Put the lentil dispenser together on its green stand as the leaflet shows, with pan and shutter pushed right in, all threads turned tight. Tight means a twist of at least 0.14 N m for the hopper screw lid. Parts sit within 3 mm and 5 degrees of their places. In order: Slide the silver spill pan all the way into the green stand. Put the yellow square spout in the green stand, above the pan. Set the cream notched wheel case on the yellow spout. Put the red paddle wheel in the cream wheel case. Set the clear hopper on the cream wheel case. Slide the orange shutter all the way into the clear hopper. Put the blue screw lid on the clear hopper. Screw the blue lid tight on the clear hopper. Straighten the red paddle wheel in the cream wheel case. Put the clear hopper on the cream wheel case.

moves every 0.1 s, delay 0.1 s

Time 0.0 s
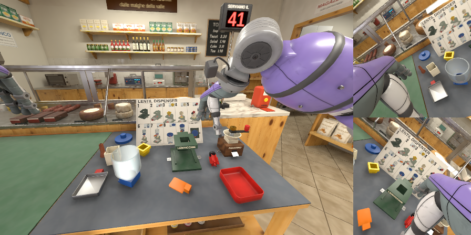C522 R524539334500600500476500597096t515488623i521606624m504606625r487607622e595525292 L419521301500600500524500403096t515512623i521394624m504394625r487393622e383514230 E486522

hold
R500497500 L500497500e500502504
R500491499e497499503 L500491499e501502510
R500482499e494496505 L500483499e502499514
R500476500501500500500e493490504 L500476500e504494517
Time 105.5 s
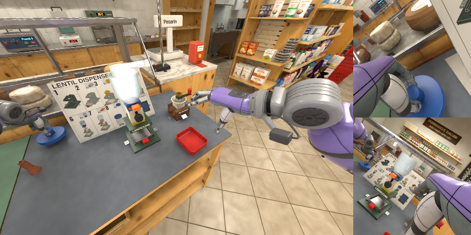C541 R522559321464588530433453558096t515488623i521606624m504606625r487607622e613558256 L344604346500600500567500426028t515475624i523432625m505433625r490460561e382546257 E500541

R529468499500509500500 L521445483500502499500
R524474500500508500500 L523445483500502499500
R517483501500506500500 L524446484499502499500r500499498
R510490501 L526447485499503499500
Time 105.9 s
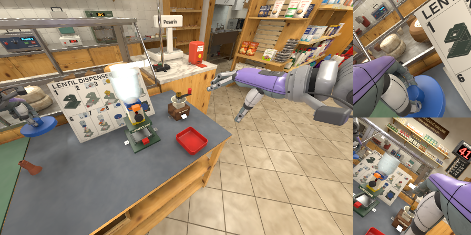C541 R534547321468588535442453566096t515488623i521606624m504606625r487607622e619548250 L353580339499600500565501424027t515475624i523432625m505433625r490460559e376537246 E500541

R504496500 L529447487499503499500e497486492
R501499500 L531448490499504500500r500499499
L535448494499504500500
L540452499499505500500
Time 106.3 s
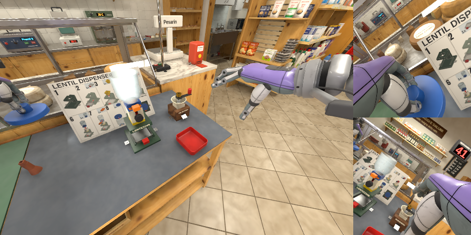C541 R536545321469588535442453567096t515488623i521606624m504606625r487607622e620546249 L365558334499600500562500421027t515475624i523432625m505433625r490458557e375532242 E500541

L543454503499505500500r500499499
L546458507499506500500
L547462511500506500500e512488531
L549465514500506501500
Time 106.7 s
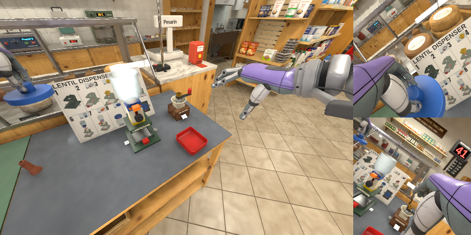C541 R536545321469588535442453567096t515488623i521606624m504606625r487607622e620546249 L384539335499600499555500417027t515475624i523432625m505433625r490457556e378529251 E500541

L550467516500506501500
L553471517500506500500
L554475517500505500500e527482535
L555479517e528475530
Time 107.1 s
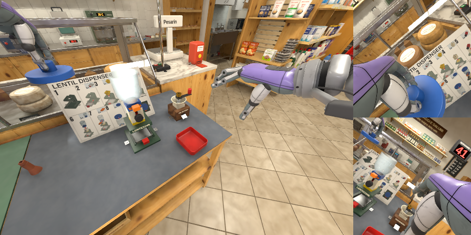C541 R536545321469588535442453567096t515488623i521606624m504606625r487607622e620546249 L406526342498600500548501412027t515475624i523432625m505433625r490457556e386523267 E500541

L557484517e527468522
L558491516501498499500e528469519
L559499515501495499500t502472491i499515496e531473519
L554506513500494499500e531478517
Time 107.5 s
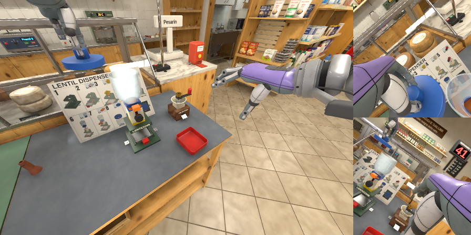C541 R536545321469588535442453567096t515488623i521606624m504606625r487607622e620546249 L431520349498600500549501413027t515475624i523432625m505433625r490457556e398511278 E500541

L549510512500494498500e531483517
L538512509501495498500e524488512
L525512506501496499500e515494507
L514509503
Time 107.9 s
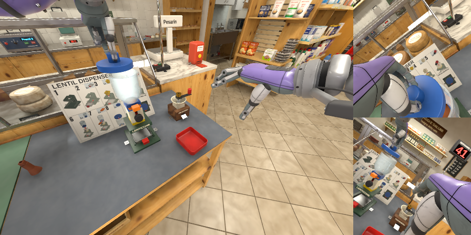C541 R536545321469588535442453567096t515488623i521606624m504606625r487607622e620546249 L450525353500600500556500417027t515475624i524433625m505433625r490457556e411503284 E500541

hold
L501501500500500500500
hold
hold
L500503500
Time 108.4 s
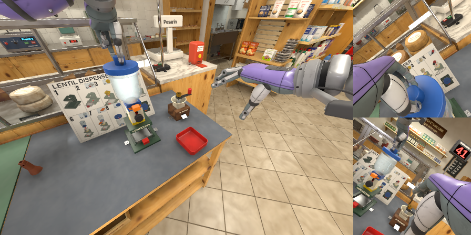C541 R536545321469588535442453567096t515488623i521606624m504606625r487607622e620546249 L452526354500600500557500418027t515475624i524433625m505433625r490457556e413503286 E500541

L499507499500499500500
L499508499
L500507500
L501506500
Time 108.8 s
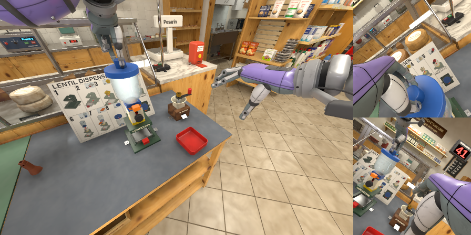C541 R536545321469588535442453567096t515488623i521606624m504606625r487607622e620546249 L452529354500600500558500418027t515475624i524433625m505433625r490457556e412504286 E500541

L500506500
hold
L500501500
Li497514495m501514495
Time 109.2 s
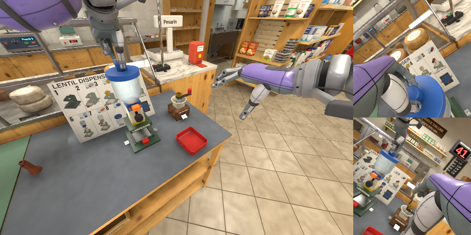C541 R536545321469588535442453567096t515488623i521606624m504606625r487607622e620546249 L452531354500600500558500418027t515475624i524433625m505433625r490457556e412505286 E500541

L500500500
L500500500500502500500
L500501500500514500500
L500501500500528500500
L500501500499540499500
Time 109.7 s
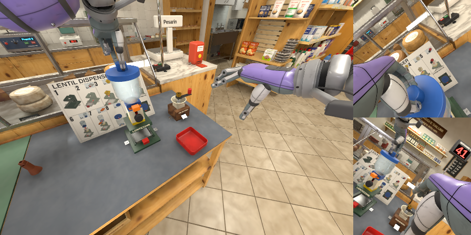C541 R536545321469588535442453567096t515488623i521606624m504606625r487607622e620546249 L452531354500600500551500414028t515475624i523432625m507433626r490457556e410506285 E500541

R500500500 L500502500499549499500
L500502500500552500500
L499501500500554500500
L499501500500553499500
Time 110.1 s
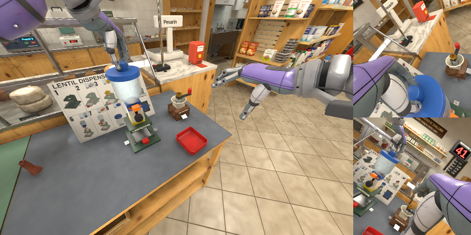C541 R536545321469588535442453567096t515488623i521606624m504606625r487607622e620546249 L452531354500600500485500401028t515475624i523432625m507433626r490457556e401513281 E500541

L500501500500554499500
L500502500500554500500
L500502500500550500500
L500502500500532499500
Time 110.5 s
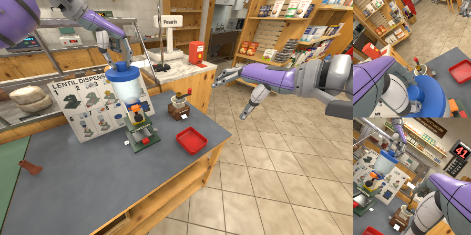C541 R536545321469588535442453567096t515488623i521606624m504606625r487607622e620546249 L452531354500600500420499440028t515475624i523432625m507433626r490457556e403518284 E500541

L500501500500512500500
hold
hold
L500501500500498500500t502478493i499511497m499511496
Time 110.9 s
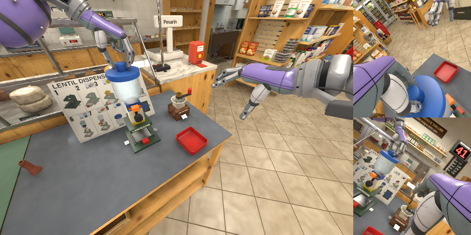C541 R536545321469588535442453567096t515488623i521606624m504606625r487607622e620546249 L452531354500600500406500466028t515475624i523432625m507433626r490457556e408518288 E500541

L500501500500495500500t501492498i500504499m500504499
L500501500500485500500t500501500i500499500m500499500
L499501500500473501500t501501500i499498500m500499500
L499500500500460500500t501501500i499498500m500498500
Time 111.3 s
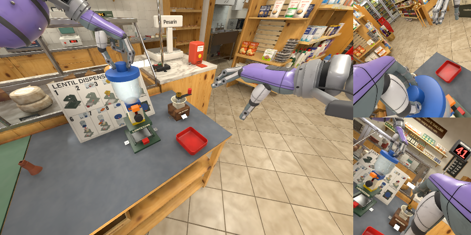C541 R536545321469588535442453567096t515488623i521606624m504606625r487607622e620546248 L452531354500600500410500456030t514477624i524432625m507432626r490457556e406519287 E500541

L499500500500452500500t501502500i500498500m500498500
L500499500500447500500t501505500i500495500m500495500r500501502e490487488
L501499500500447500500t500504500i500495500r500501505
L501499500501447500500t500502500r500501505
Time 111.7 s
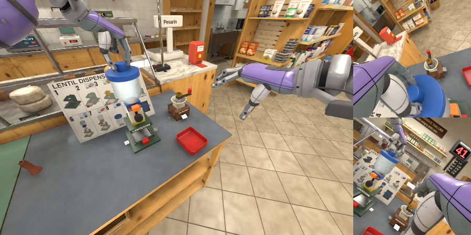C541 R536545321469588535442453567096t515488623i521606624m504606625r487607622e620546249 L452532354499600499457499410036t515479624i524429625m507429626r490457556e400516281 E500541

L501499501501446500500i501500500m499500499r500501505
L500499501500447499500t500499500i500501500r500501505
L500499500500450500500r500501505e530485516
L500500500500468500500
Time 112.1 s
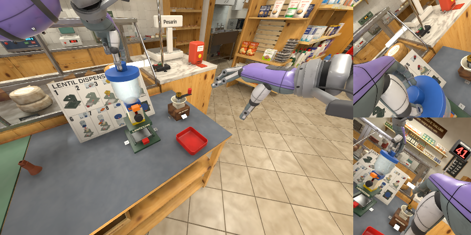C541 R536545321469588535442453567096t515488623i521606624m504606625r487607622e620546249 L452531354500600500533500406040t515481624i524426625m506426625r490459563e406510284 E500541

L501499500500488500500
hold
hold
Lt500497500i500502500m500502500
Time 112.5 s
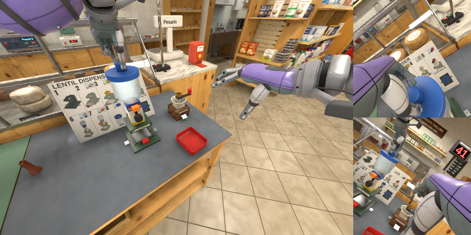C541 R536545321469588535442453567096t515488623i521606624m504606625r487607622e620546249 L452531354500600501558500419039t515481624i523426625m506427625r490459566e412508287 E500541

L500501500499501500500t500495500i500504500m500504500
L500501500500503500500i500504500
L500500500500504500500t500496500i500504500m500504500
L500500499500506500500t500501500i500504500m500504500
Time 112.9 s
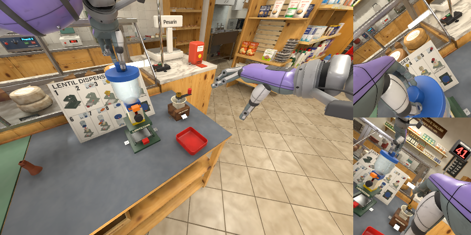C541 R536545321469588535442453567096t515488623i521606624m504606625r487607622e620546248 L452531354500600500556500417033t515477624i523429625m506430625r490459566e411508287 E500541

L500501500500515500500i500504500m500504500
L500502500500526500500t500495499i500501500m500501500
L499502499500538500500t501482496i499505499m500504498r500500498
L500502499499548500500t502472492i499510497m500508496r500500497
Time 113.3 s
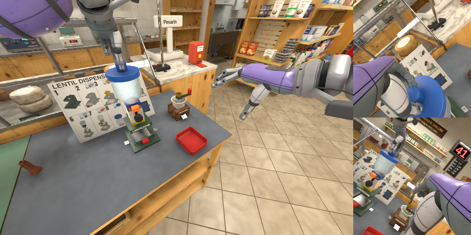C541 R536545321469588535442453567096t515488623i521606624m504606625r487607622e620546248 L452531354500600500537500407031t515479624i524432625m506433625r490459566e407510285 E500541

L500502500499552499500t502471490i498513496m500512495
L500502501500552499500t501473491i498515496m500513496r500500497
L500502500500552499500m500513496r500500497
L500502500500551500500
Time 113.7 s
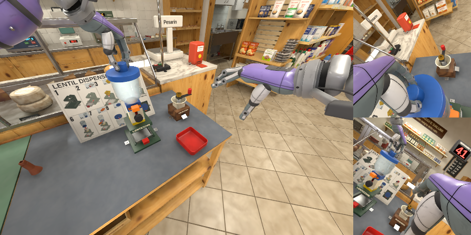C541 R536545321469588535442453567096t515488623i521606624m504606625r487607622e620546249 L452532354500600500464500407028t516474624i523431625m506432624r490459563e400517281 E500541

L500502500500552500500r500500497
L500502500500548500500
L501502500500532500500
L501502500499512500500r500499497
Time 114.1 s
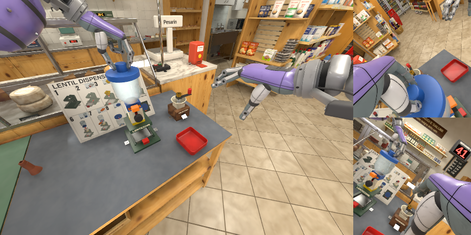C541 R536545321469588535442453567096t515488623i521606624m504606625r487607622e620546248 L452532354500600501410500456028t516474624i523431625m506432625r490459559e406520287 E500541

L500502499
hold
L500500500500500500500t501480494i499511497m500510497
L500501500500498500500t500493498i500504499m500503499r500500501
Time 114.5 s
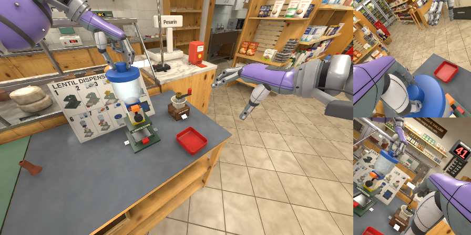C541 R536545321469588535442453567096t515488623i521606624m504606625r487607622e620546249 L452532354501600500406501466028t516474624i523431625m506432625r490458556e408520288 E500541

L500501500499494501500t500501500i500499500m500499500
L500501499499485501500t500501500
L500501499500474501500t501502500i499498500m500498500
L499500500500461500500i499497500m500498500
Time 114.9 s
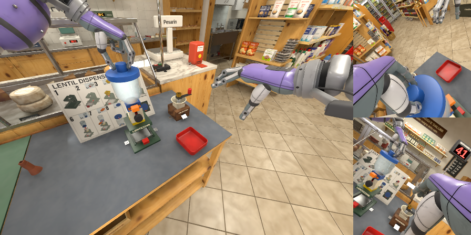C541 R536546321469588535442453567096t515488623i521606624m504606625r487607622e620546248 L452532354500600500410500456031t515477624i524430626m506431625r490458557e406520287 E500541

L500499500500451500500t501503500i500496500m500496500
L500499500500448500500e490489489
L501499500500448500500t500503500m500498500r500501502
L501499500500447500500r500501505
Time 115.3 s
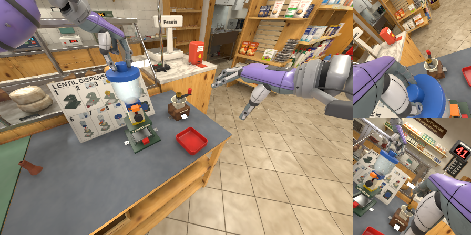C541 R536545321469588535442453567096t515488623i521606624m504606625r487607622e620546249 L452532354499600500456499410038t516479624i523426626m506427625r490458557e400519282 E500541

L501498500500447500500t499501500r500501506
L501499500500446500500i500501500r500501506
L501499500500449500500r500500504e530481515
L500499500501468500500
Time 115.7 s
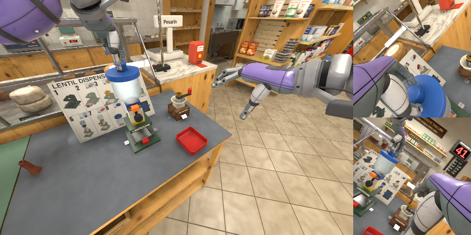C541 R536545321469588535442453567096t515488623i521606624m504606625r487607622e620546249 L452531354500600500532500405040t515481624i524426626m506426625r490460563e407513285 E500541

hold
L499501500499498500500
hold
hold
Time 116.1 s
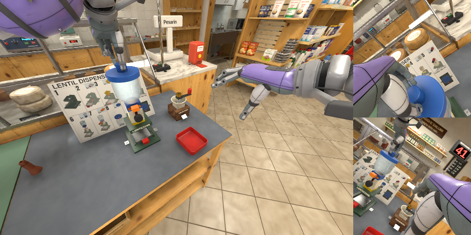C541 R536546321469588535442453567096t515488623i521606624m504606625r487607622e620546249 L452531354500600500558500419039t515481624i524427626m506426625r490460566e412510288 E500541

L501500500500501500500t500498500i500503500m500503500
L500500500500502500500t500495500i500506500m500505500
L500501500500503500500
L500501500500504500500t500496500i500506500m500505500
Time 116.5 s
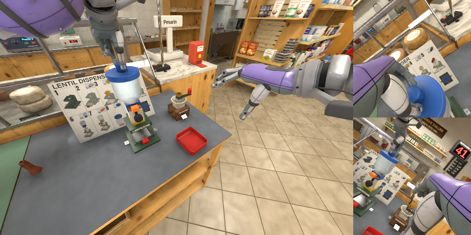C541 R536546321469588535442453567096t515488623i521606624m504606625r487607622e620546249 L452531354500600500557500418035t515479624i524429626m506429625r490460566e412510288 E500541

L500500500500506500500t500501500i500501500m500505500
L500501500500515500500m500505500
L501502500500526500500t500490498i499506498m500503498
L500502500500538499500t501478495i499511497m500506497r500500497
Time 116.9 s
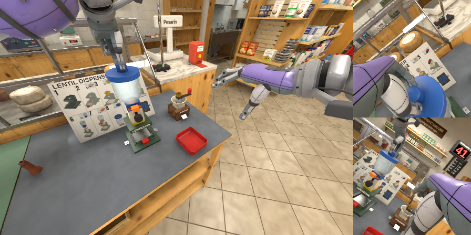C541 R536546321469588535442453567096t515488623i521606624m504606625r487607622e620546248 L452531354500600500546500411032t515479624i524431626m506434626r490460566e409511286 E500541

L500502500500548499500t501478494i499511497
L500502500500551500500t501479494i499512497m500507497r500500497
L500501500500552500500t502477493i498513496m500509497r500500497
L500501501500552500500t502475492i498515496m500510496
